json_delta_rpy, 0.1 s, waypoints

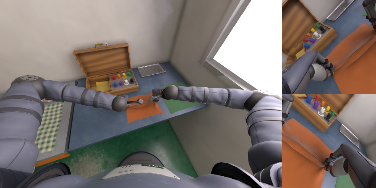R 514 -102 33, 0 0 -100, 93 36 0, 0, tips 13 38 124, 24 48 125, 7 51 125, -10 42 56, -22 41 51. L 462 99 32, 0 0 -100, -99 -12 0, 0, tips 16 -39 125, 25 -50 126, 5 -44 122, -10 -43 56, -22 -42 51. Base. Head 0 52. Camera 126 0 592, 62 0 -78, 0 -100 0

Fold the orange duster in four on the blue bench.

{"right": {"position": {"x": 0.0, "y": 0.2, "z": 12.6}, "rotation": {"roll": 0.0, "pitch": 0.0, "yaw": 0.1}, "thumb": {"thumb_x": 6.7, "thumb_y": 39.6, "thumb_z": -22.1}, "index": {"index_x": -6.8, "index_y": -19.1, "index_z": -10.1}, "middle": {"middle_x": -2.6, "middle_y": -18.2, "middle_z": -11.5}, "ring": {"ring_x": 0.0, "ring_y": 0.9, "ring_z": -0.4}, "little": {"little_x": 0.2, "little_y": 0.4, "little_z": 0.0}}, "left": {"position": {"x": 0.1, "y": 0.0, "z": 11.4}, "rotation": {"roll": 0.0, "pitch": 0.1, "yaw": 0.1}, "thumb": {"thumb_x": 4.7, "thumb_y": -41.7, "thumb_z": -23.5}, "index": {"index_x": -7.4, "index_y": 20.7, "index_z": -10.1}, "middle": {"middle_x": -1.1, "middle_y": 10.9, "middle_z": -7.6}, "ring": {"ring_x": -0.1, "ring_y": -0.3, "ring_z": -0.2}, "little": {"little_x": 0.4, "little_y": 0.0, "little_z": 0.2}}, "head": {"pan": -0.3, "tilt": -0.3}}
